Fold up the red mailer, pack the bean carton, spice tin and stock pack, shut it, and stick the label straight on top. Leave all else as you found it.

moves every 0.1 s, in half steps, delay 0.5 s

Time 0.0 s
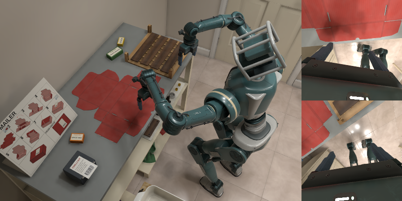C552 R561793558500600500573500569110e628749592 L505810493500600499572501569110e534756424

hold
R500494500 L500494500
R500482500e500482500 L500482500e500482500
R500464500e500464500 L500464500e500464500
R500450500e500452500 L500450500e500452500
R500446500e501452498 L500446500e502450501
R500450500e501454498 L500450500e502454501
R500458500e500458500 L500458500e500458500
R500462500e499458502 L500462500e498460499
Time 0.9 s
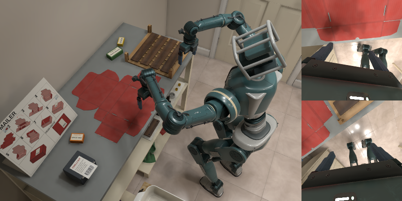C552 R561789558500600500573500569110e628745591 L505806493500600500572501569110e535753424

R500470500e499460504 L500470500e498462499
hold
hold
hold
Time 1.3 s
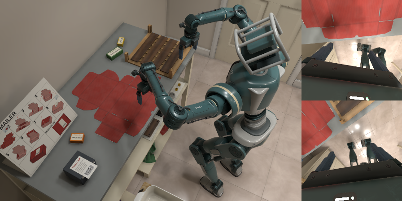C552 R561778558500600500573500569110e628735591 L505796493500600500572501569110e535743424

hold
hold
R500498500
B500502501
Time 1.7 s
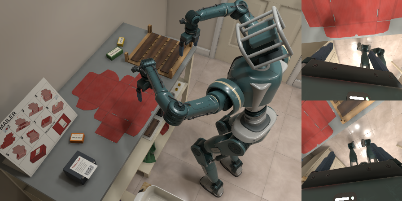C552 R561775558500600500573500569110e628730592 L506792493500600499572501569110e534738424

B501505502
B502509504
B502513505
B502518507
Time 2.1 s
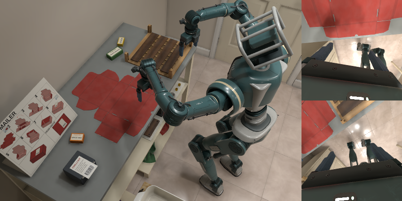C552 R561775558500600500573500569110e628730592 L505792493500600500572501569110e534738424

B503521508
B504524509
B504527510
B504530512
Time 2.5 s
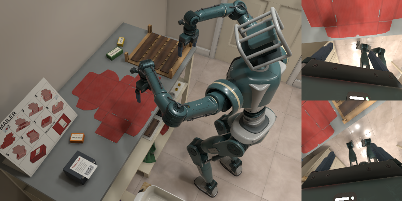C552 R558774556500600500572500570110e624730590 L503792490499600499572501570110e532738421

B505533513
B505535514
B505536514
B506538515
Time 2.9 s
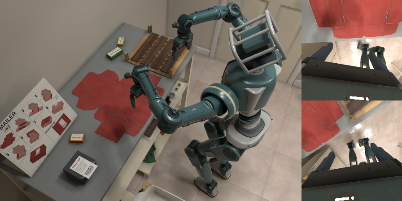C552 R548775548500600500570500571110e614730583 L495792481499600499570501572110e526738412

B506539516
B506540516
B505540516
B506541516
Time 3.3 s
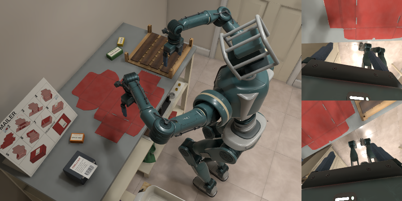C552 R535775535500600500567500574110e599730573 L484792466500600499567501574110e518738399

B506540516
B506539515
B505537514
B505536514
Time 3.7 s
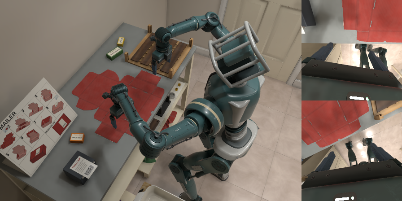C552 R519774520500600500564500577110e582730561 L472792449500600500563501577110e509738383

B505534514
R500500500 B505532513
B504529511
B504526510
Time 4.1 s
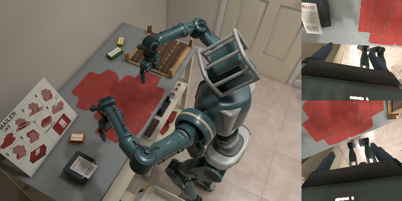C552 R505774505500600500560500580110e565730549 L461792431500600499560501580110e501738368

B503523509
B503520508
B502516506
B502512505
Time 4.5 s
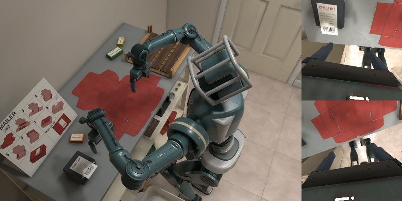C552 R493775492500600500557500582110e552730538 L452792417500600500557501582110e494738354

B502508503
B501504502
hold
hold
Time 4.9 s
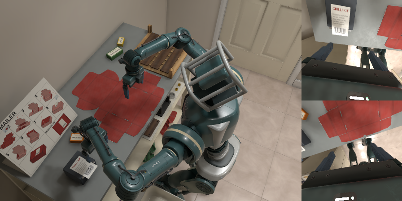C552 R487774483500600500555500583110e544730531 L447792407500600500555501584110e491738346

hold
hold
hold
hold
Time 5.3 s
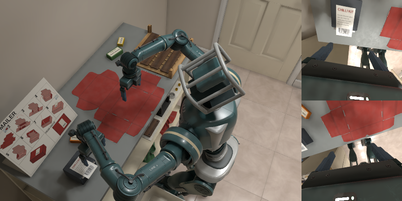C552 R485775481500600500555500584110e542730529 L446792405500600499554501584110e490738344

hold
R497500501499500502500
R491502503501498504500
R483504507501494509500
R473506512499492515500
R465504516500490519500
R457504521503486524500
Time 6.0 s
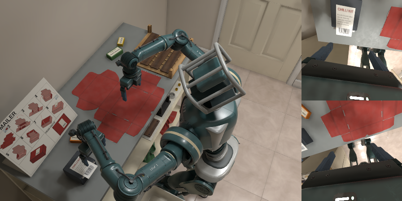C552 R485774481500600500555500584110e542730529 L446792405500600499554501584110e490738344

R448502523505482529500
R440500528506480534500
R432496532508478539500
R429492535511474542500
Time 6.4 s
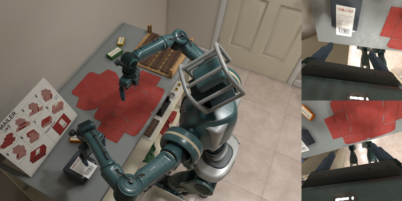C552 R481775483492600500551504586110e543731531 L446792405500600499554501584110e490738344

R426484539516468546500
R425476542521464549500
R425468542529462552500e515524532
R430460540535460554500e515526532
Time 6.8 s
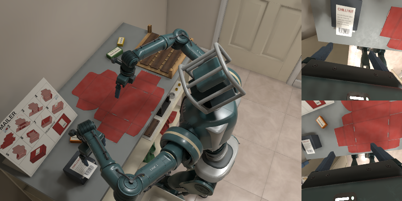C552 R469775488471596501538511592110e544734535 L446792405500600499554501584110e490738344

R435452535540458556500e518526534
R443444532546456558500e522528535
R456440525554454560500e524530535
R469436517562452561500e526530536
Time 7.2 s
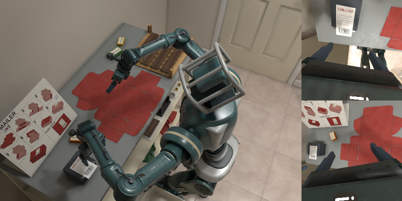C552 R454772496441581501511507599110e547738541 L446792405500600499554501584110e490738344

R483438507570452561500e527530534
R494438498580454563500e525530532
R508446490591454562500e526530530
R519452481603456564500e523526525
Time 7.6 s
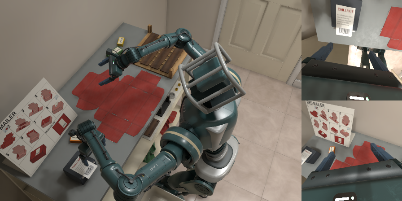C552 R441761503414551498483475595110e551743547 L446792405500600499554501584110e490738344

R525468477611460565500e524528523
R530484474616464564500
R534502475618466565500
R538524475616466562500
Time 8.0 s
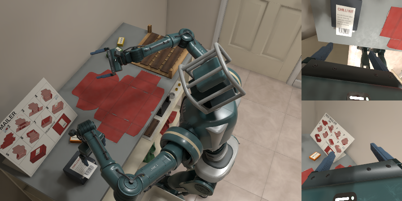C552 R438749504402514483479422559110e556749554 L446792405500600499554501584110e490738344

R540546480617466560500
R542562487616466558500e517514512
R546580496612464556500e517512512
R548596508609460551500e517514512
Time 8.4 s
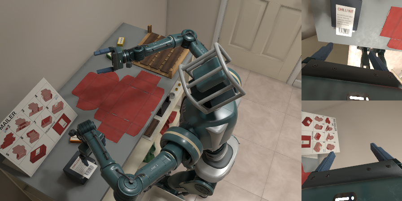C552 R444743499410494457515403482110e560753558 L446792405500600499554501584110e490738344

R547608522609456547500e516510509
R547612535602454540500e516506508
R550616546598452535500e514512509
R552612559594450529500e514512509
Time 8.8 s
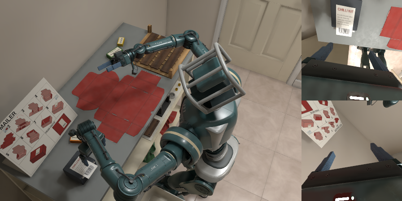C552 R452754495425505434560461430110e564756561 L446792405500600499554501584110e490738344

R552610572589448523500e516506508
R553606581582450515500e515510507
R554592583573450508500
R555582588566450503500
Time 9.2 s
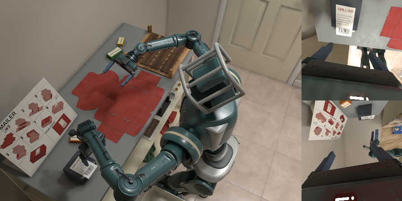C552 R463776501442537427581534452110e567759563 L446792405500600499554501584110e490738344

R552572589561452499500e509508505
R552564589555456493500e507512504
R552552583547460491500e511504504
R548542577542464489500e509504503
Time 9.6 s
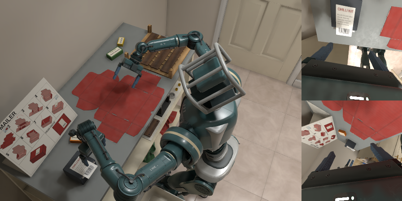C552 R474799516459570442580558514110e571761564 L446792405500600499554501584110e490738344

R542530569535468489500e509504503
R539522561530472487500e506502502
R537522553525478487500e508502503
R530514544520482490500e506502502
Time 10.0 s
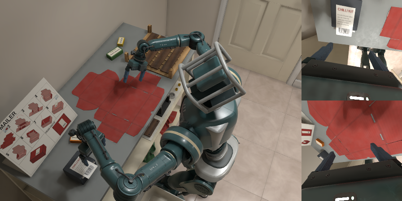C552 R485813535476591465568541561110e573762566 L446792405500600499554501584110e490738344

R523508533515486492500e504500501
R516506522511490493500e502502501
R506502513506494496500e500500500
R503502505e500500500
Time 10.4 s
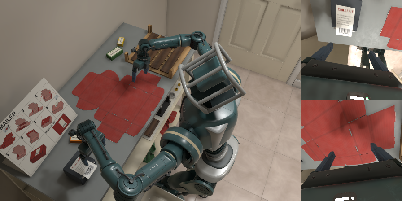C552 R494819549490598484554519582110e575763566 L446792405500600499554501584110e490738344

Re500502500
hold
hold
hold
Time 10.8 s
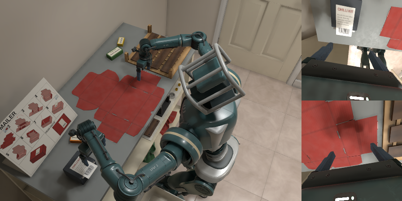C552 R498821556496600494546507588110e575763566 L446792405500600499554501584110e490738344

L498500499
L496502499501502503500
L493506496503504505500
L490510492504506508500e508508490
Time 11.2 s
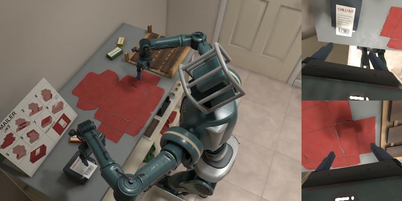C552 R498821556497600494546507588110e575764566 L446792405500600499554501584110e490738344

L484514491503510509500e508508490
L480516491504512512500e509514486
L477520492506514515500e508522484
L475524492505518516500e508526482
L475526494506522519500e511530480
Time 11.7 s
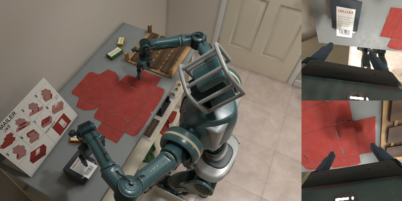C552 R498821556497600494546507588110e575764566 L445793404497600501556501583110e490739343

L473528499506524521500e511534478
L470528507507528523500e508538482
L472530516506534525500e506544483
L472530527507538530500e502550488
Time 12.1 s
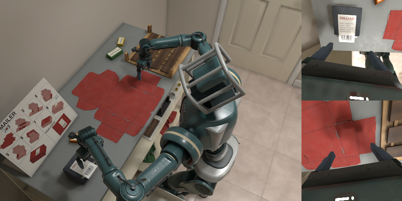C552 R498821556497600494546507588110e575763566 L440797402487599505564504576110e492744339

L476530540506544534500e502552488
L480526554505548535500e496558494
L485520571506552538500e489556501
L489510589506558544500e487558506
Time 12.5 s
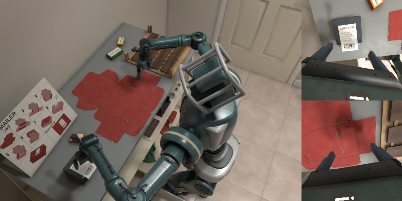C552 R498821556497600494546507588110e575764566 L434803403473595514577513562110e494752335

L493498603506562551500e481556513
L497482621508566559500e476556521
L499456641509572575500e468548532
L503434649509572587500e464544539
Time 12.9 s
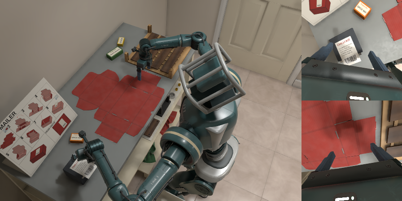C552 R498821556497600494546507588110e575763566 L429809413458586529588532534110e493764334

L508410646509570598500e462538544
L516398634510564602500e463532547
L530396620511560607500e465524547
L548400609508558608500e465514547
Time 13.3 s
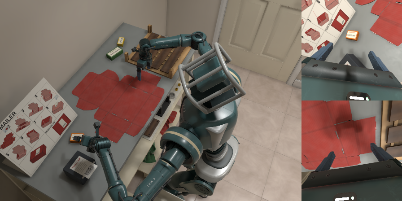C552 R498821556497600494546507588110e575763566 L427807433447567552579562501110e490773337

L566412598507556612500e466512550
L583430587505552611500
L599454577503552611500
L609478566501554610500
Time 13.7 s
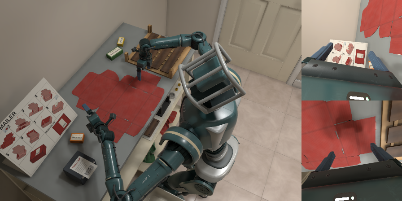C552 R498821556497600494546507588110e575763566 L430786466449520584504598479110e480782349

L614506555497556609500e472494552
L614532544494556608500
L606558531492556605500
L591576518490556600500
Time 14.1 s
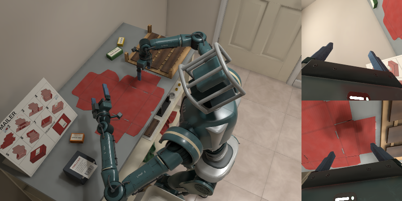C552 R498821556497600494546507588110e575763566 L447771485483490598427568495110e473784359

L572592505487558597500
L552600494484558594500
L531604483482556587500
L509600473479552582500
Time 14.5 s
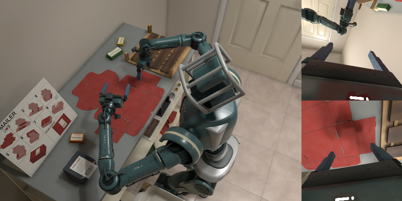C552 R498821556497600494546507588110e575763566 L470777496529500596404498529110e467782370

L488594466477550577500
L470582465474548571500
L458570463472544565500
L449556462472538558500
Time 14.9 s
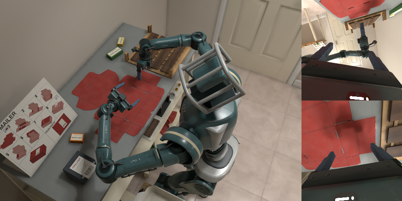C552 R498821556497600494546507588110e575763566 L482796496552539576443450565110e464778381

Re502500501 L446544461472534552500e496478530
L443532462472530547500e498484531
L444522466473526542500
L448512472478522535500
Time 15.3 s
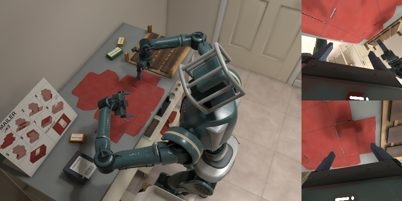C552 R498821556497600494546507588110e575763566 L477814489543577547498449586110e462772389

L456506475480518529500
L463502479484514524500
L472500484488510517500
L480498489490506511500
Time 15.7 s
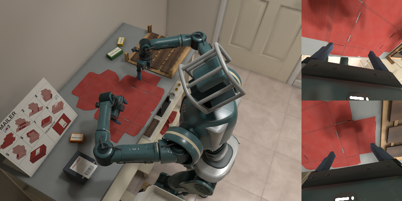C552 R498821556497600494546507588110e575763566 L466822481521595522532472590110e461767395

L489498494
hold
hold
hold
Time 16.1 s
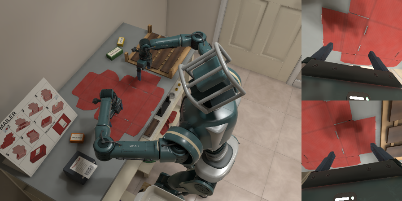C552 R498821556497600494546507588110e575763566 L458822476506599509545489589110e461764397

R502552501 L497544501
R504596499 L495578503501500503500
R504582499 L497566501
R500530500 L499524502
hold
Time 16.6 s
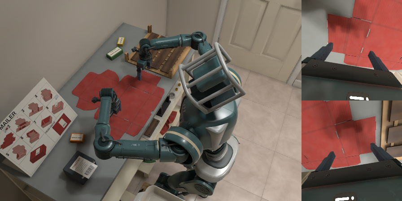C552 R498821556497600494546507588110e575763566 L457822476504600506546493588110e461763398

hold
R500520500 L498520499
R501536498 L500538500
R501540498 L500542500
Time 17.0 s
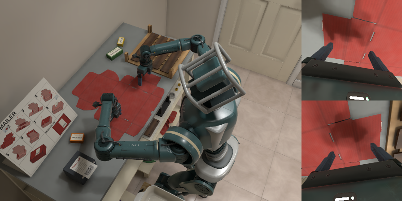C552 R499835556497600494546507588110e575769566 L456833476503600506546493588110e461768399

R500530500 L498530499
R499516496500502500500 L495516496500502500500
R498512487500504500500 L491510491500504500500
R497512472498506499500 L481510481501506498500
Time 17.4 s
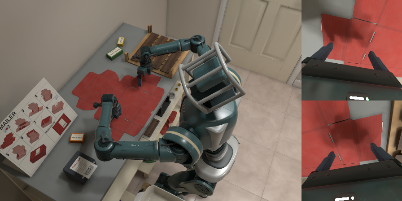C552 R499837556497600494546507588110e575771566 L456836476503600506546493588110e461770399

R495510458496508499500 L471510473501508498500
R495510452494508498500 L466510470501508498500
R494510454496508501500 L467510472503508499500
R494510460496508501500 L474508477503508499500
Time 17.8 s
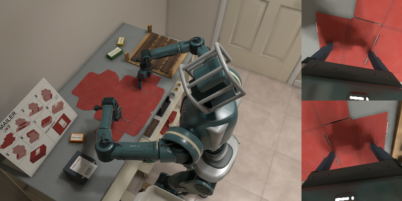C552 R499841555496600495547506588110e574772566 L456840476502600506547494588110e461772400

R495510471 L482508484
R497508482
R499508489493502502500 L495508496
hold
